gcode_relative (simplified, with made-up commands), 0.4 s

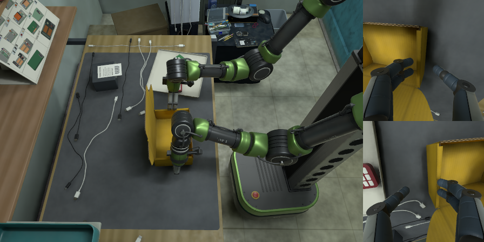R 608 -150 882, 13 21 -97, 2 98 21, 56, tips 0 -37 146, 12 36 146, -12 36 147. L 611 131 890, 12 -21 -97, 7 98 -20, 39, tips 0 28 145, 12 -29 147, -12 -28 146. Base. Camera 611 546 1890, -3 -51 -86, -100 8 -1

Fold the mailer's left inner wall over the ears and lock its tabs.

T1 G91 G1 X0.1 Y0.3 Z0.0 A0.0 B0.0 C0.0 S55.6
T1 M100 (index) 0.0 0.3 1.2
T2 G91 G1 X5.5 Y6.7 Z-2.8 A0.0 B0.0 C0.0 S39.1
